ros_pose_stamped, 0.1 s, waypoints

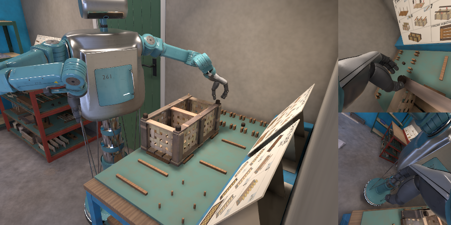R 332 -258 279, 0 0 -100, -97 25 0, 38, tips 15 20 124, 24 73 125, 6 73 126. L 424 459 229, 2 1 -100, -27 -96 -2, 37, tips 15 -21 125, 24 -73 126, 6 -73 126. Base. Camera 1136 -449 655, -71 56 -43, 61 79 2
right_pose: {position: {x: 0.3324, y: -0.2580, z: 0.2793}, orientation: {x: -0.613, y: 0.790, z: -0.001, w: 0.001}}
right_gripper: {position: 0.0377}
right_thumb: {thumb_x: 0.0151, thumb_y: 0.0204, thumb_z: 0.1243}
right_index: {index_x: 0.0239, index_y: 0.0730, index_z: 0.1254}
right_middle: {middle_x: 0.0060, middle_y: 0.0734, middle_z: 0.1257}
left_pose: {position: {x: 0.4238, y: 0.4586, z: 0.2292}, orientation: {x: -0.990, y: 0.138, z: -0.010, w: 0.007}}
left_gripper: {position: 0.0372}
left_thumb: {thumb_x: 0.0146, thumb_y: -0.0210, thumb_z: 0.1248}
left_index: {index_x: 0.0241, index_y: -0.0732, index_z: 0.1256}
left_middle: {middle_x: 0.0063, middle_y: -0.0731, middle_z: 0.1255}
base: {forward: 0.0000, left: 0.0000, turn_left: 0.000}

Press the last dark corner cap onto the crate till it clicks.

right_pose: {position: {x: 0.3314, y: -0.2575, z: 0.2791}, orientation: {x: -0.613, y: 0.790, z: 0.002, w: 0.004}}
right_gripper: {position: 0.0382}
right_thumb: {thumb_x: 0.0150, thumb_y: 0.0198, thumb_z: 0.1244}
right_index: {index_x: 0.0239, index_y: 0.0732, index_z: 0.1254}
right_middle: {middle_x: 0.0059, middle_y: 0.0734, middle_z: 0.1257}
left_pose: {position: {x: 0.4579, y: 0.5154, z: 0.2364}, orientation: {x: -0.965, y: 0.261, z: -0.020, w: 0.023}}
left_gripper: {position: 0.0379}
left_thumb: {thumb_x: 0.0146, thumb_y: -0.0203, thumb_z: 0.1249}
left_index: {index_x: 0.0242, index_y: -0.0736, index_z: 0.1255}
left_middle: {middle_x: 0.0063, middle_y: -0.0735, middle_z: 0.1255}
